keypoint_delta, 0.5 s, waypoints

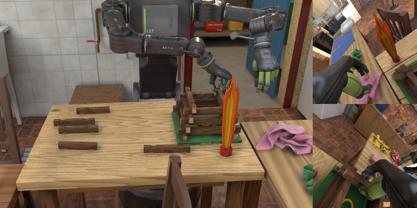R 253 589 1227, 1 100 -7, 100 -1 3, 13, tips 15 32 124, 24 60 125, 6 61 125, -10 42 56, -22 42 51. L 372 512 1119, 0 100 1, -7 -1 100, 30, tips 15 -24 124, 24 -69 125, 6 -70 125, -10 -40 66, -22 -40 59. Base. Camera 733, 0 46 89, 100 1 0

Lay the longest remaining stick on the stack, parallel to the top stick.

R500503500511501501486501500t500499500i500501500m500501500r500500500l500500500 L500500500500500495500500504t500499500i500500500m500500500r500500499l501500500 B500500500
